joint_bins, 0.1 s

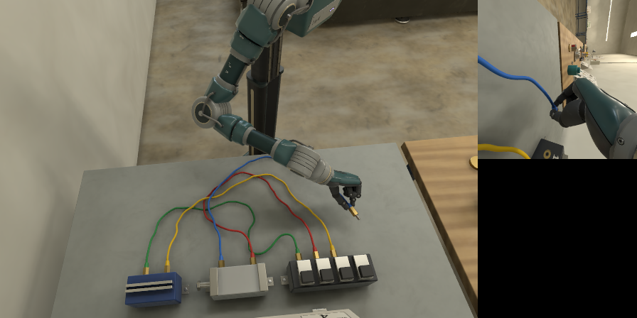R joints -13 38 2 110 -119 43 94, 486 -263 71, 65 -19 -73, 30 95 2, 0, tips 15 36 124, 16 58 126, 6 45 63, -10 43 55, -22 42 51. Torso joints 843. Base. Camera 535 -727 910, -40 35 -85, 70 71 -4

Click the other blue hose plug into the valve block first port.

129 121 131 129 112 130 140 1 128 130 127 128 126 127 128 128 128 128 128 128 128 128 128 128 128 128 128
